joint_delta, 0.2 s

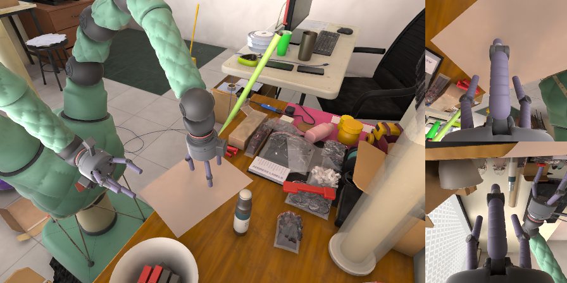R joints -25 3 71 113 27 -93 133, 454 -55 80, 100 -1 -5, -1 86 -50, 71. L joints -11 31 19 83 -32 55 14, 576 124 35, 4 10 -99, -30 -95 -11, 82. Torso joints 41. Camera 846 -292 582, -39 65 -65, 85 52 0

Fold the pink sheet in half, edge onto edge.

R500501500499500499500500 L501503502499498496502500
